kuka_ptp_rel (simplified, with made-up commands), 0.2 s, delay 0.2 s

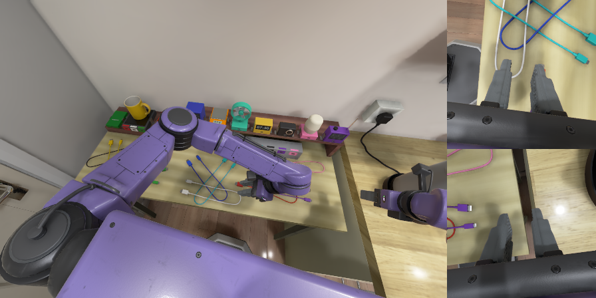R joints 136 118 40 135 37 88 -8, 407 -390 143, 44 5 -90, 11 -99 0, 28. L joints 81 -2 75 93 27 146 130, 340 7 85, -1 60 -80, 100 2 0, 28. Torso joints 826. Base. Head 16 57. Camera 117 18 679, 52 15 -84, 28 -96 0

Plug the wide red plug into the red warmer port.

L: PTP_REL {A1 0.10, A2 -0.27, A3 -0.12, A4 -0.26, A5 0.05, A6 0.10, A7 -0.11}
